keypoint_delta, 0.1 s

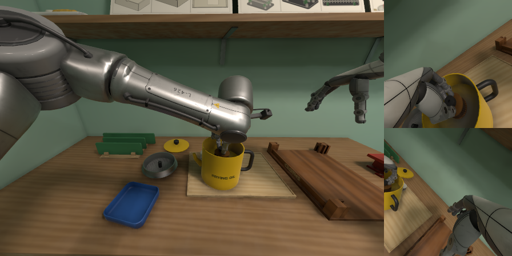R 432 120 381, 0 100 0, -24 0 97, 104, tips 9 -10 133, 25 112 135, 7 113 135, -11 113 131. L 112 262 404, 1 100 -1, 3 -1 -100, 20, tips 15 -31 134, 26 -66 136, 7 -67 135, -11 -46 60. Base. Head -14 24. Camera 411, 0 41 91, 100 0 0

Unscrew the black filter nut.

R500500500 L500499500507500517490499485t500497500i500502500m500501499r500500500 E499501
